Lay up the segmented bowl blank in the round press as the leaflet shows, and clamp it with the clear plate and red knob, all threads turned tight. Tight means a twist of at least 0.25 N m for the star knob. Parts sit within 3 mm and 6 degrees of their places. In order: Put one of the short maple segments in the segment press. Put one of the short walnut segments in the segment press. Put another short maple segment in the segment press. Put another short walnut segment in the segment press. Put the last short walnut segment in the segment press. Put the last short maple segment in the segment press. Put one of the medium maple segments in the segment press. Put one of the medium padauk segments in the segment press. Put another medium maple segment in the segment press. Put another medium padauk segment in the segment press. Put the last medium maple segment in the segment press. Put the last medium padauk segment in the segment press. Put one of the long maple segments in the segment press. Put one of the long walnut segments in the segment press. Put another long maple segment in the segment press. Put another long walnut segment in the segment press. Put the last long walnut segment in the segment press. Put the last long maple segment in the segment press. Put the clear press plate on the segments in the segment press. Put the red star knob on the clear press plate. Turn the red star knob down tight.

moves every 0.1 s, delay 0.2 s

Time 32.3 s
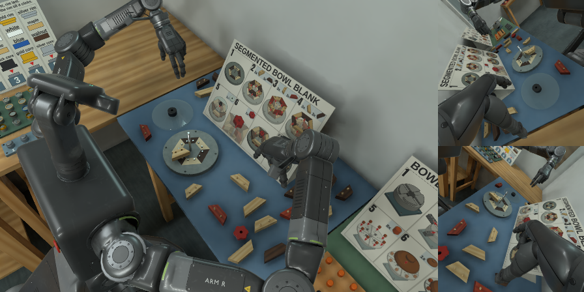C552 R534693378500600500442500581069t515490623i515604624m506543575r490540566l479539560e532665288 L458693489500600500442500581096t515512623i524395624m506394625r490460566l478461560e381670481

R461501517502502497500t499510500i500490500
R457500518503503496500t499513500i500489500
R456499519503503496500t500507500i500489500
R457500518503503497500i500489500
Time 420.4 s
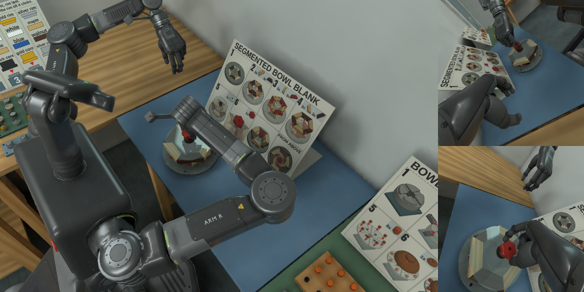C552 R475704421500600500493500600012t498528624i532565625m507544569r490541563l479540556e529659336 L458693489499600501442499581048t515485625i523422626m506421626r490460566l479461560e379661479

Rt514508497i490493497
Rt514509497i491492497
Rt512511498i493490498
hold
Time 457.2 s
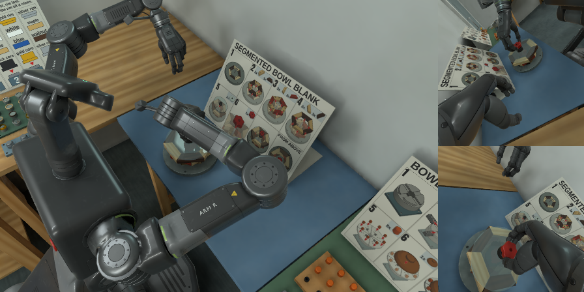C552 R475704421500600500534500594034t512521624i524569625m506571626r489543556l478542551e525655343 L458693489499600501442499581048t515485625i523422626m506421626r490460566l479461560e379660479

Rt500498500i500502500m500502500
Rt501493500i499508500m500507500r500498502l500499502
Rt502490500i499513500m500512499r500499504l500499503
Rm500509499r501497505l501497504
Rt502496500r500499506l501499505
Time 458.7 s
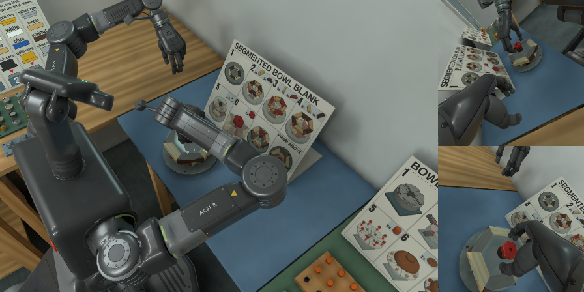C552 R475703421500600500534500594060t515509624i523584625m507585625r490540566l479539560e524655343 L458693489499600501442499581048t515485625i523422626m506421626r490460566l479461560e379660479

R503470491500497500500
R508472482500493500500
R514481471500489500500
R518493464500486500500e516508455
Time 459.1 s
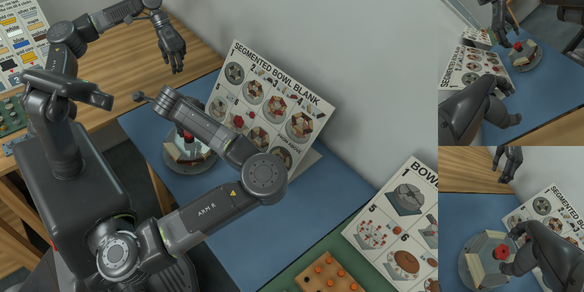C552 R475694420500600500533500594060t515509624i523584625m507585625r490540566l479539560e524651341 L457693489499600501442499581048t515485625i523422626m506421626r490460566l479461560e379660479

R521499460500484500500
R521499460500484500500
R521501461500484500500
R521501461500484500500
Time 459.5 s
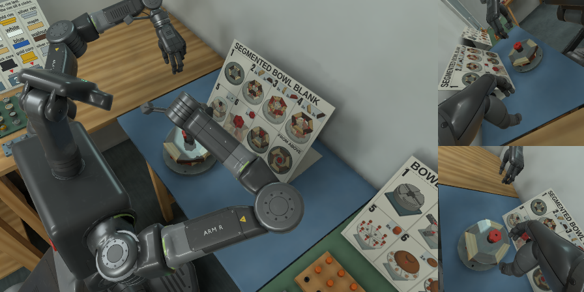C552 R483689407500600500515500599060t515509624i523584625m507585625r490540566l479539560e530653323 L458692489499600501442499581048t515485625i523422626m506421626r490460566l479461560e379660479

R522502461500483500500
R523501461500483500500
R522500461499484500500
R521499461499484500500
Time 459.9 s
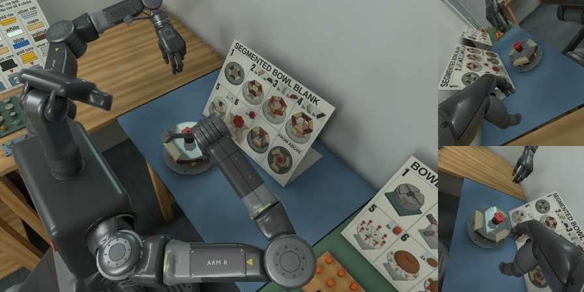C552 R492690391500600501491499600060t515509624i523584625m507585625r490540566l479539560e533662301 L458693489499600501442499581048t515485625i523422626m506421626r490460566l479461560e379660479

R519499464499485500500
R518500467500486500500
R516501472500488500500
R515501475499490500500
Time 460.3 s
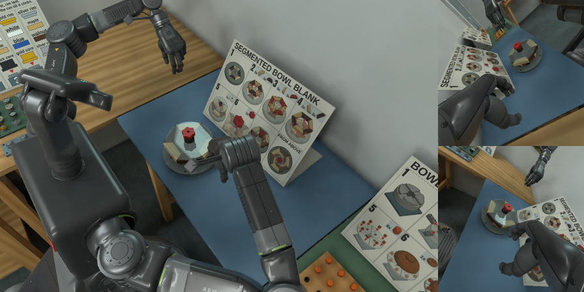C552 R501690375500600500469500595060t515509624i523584625m507585625r490540566l479539560e530668283 L458693489499600501442499581048t515485625i523422626m506421626r490460566l479461560e379660479

R511500480499492500500
R507499484500493500500
R505499488500495500500
R504499492499497500500
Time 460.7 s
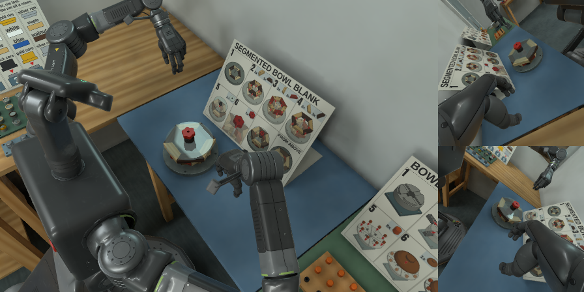C552 R507691365500600500455500589060t515509624i523584625m507585625r490540566l479539560e526671274 L458693489499600501442499581048t515485625i523422626m506421626r490460566l479461560e379660479

hold
hold
R499499499
hold
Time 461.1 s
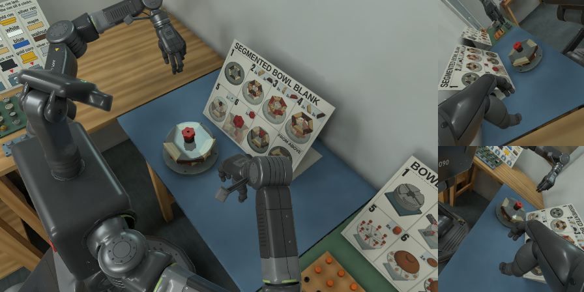C552 R509691362500600500450500587060t515509624i523584625m507585625r490540566l479539560e525672271 L458693489499600501442499581048t515485625i523422626m506421626r490460566l479461560e379660479

hold
hold
hold
R499499500
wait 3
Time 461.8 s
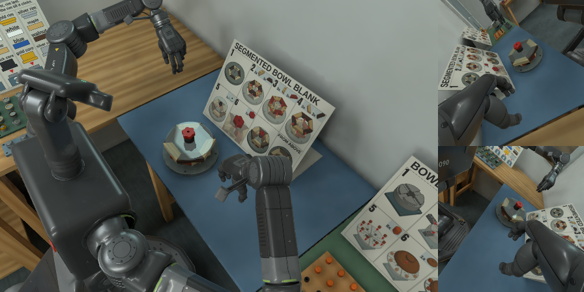C552 R509691362500600500450500587060t515509624i523584625m507585625r490540566l479539560e525672272 L458693489499600501442499581048t515485625i523422626m506421626r490460566l479461560e379660479

hold
hold
hold
hold
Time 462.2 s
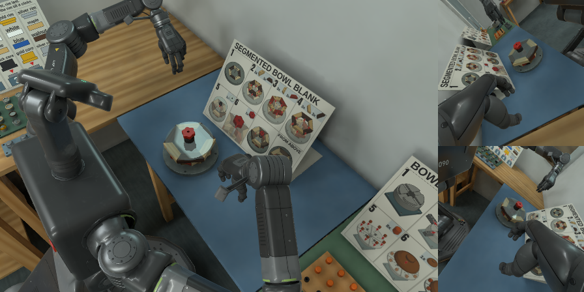C552 R509691362500600500450500587060t515509624i523584625m507585625r490540566l479539560e525672272 L458693489499600501442499581048t515485625i523422626m506421626r490460566l479461560e379660479

hold
hold
hold
hold
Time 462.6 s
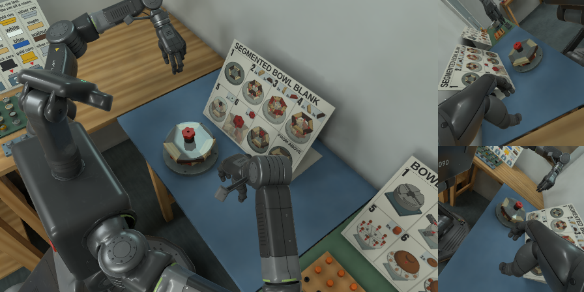C552 R509691362500600500450500587060t515509624i523584625m507585625r490540566l479539560e525672272 L458693489499600501442499581048t515485625i523422626m506421626r490460566l479461560e379660479

done
